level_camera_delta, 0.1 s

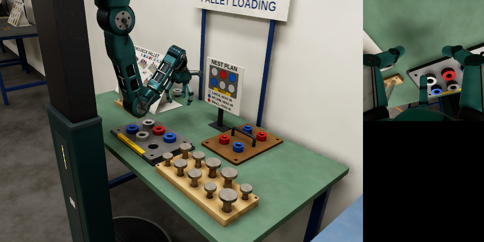R 4 559 1352, 0 100 2, -28 2 -96, 80, tips 0 -49 153, 42 24 153, -42 24 152. Base. Camera 1511, 1 45 90, 100 -1 0

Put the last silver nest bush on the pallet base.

R499496533509494499499i500500500m500500500 B500500500
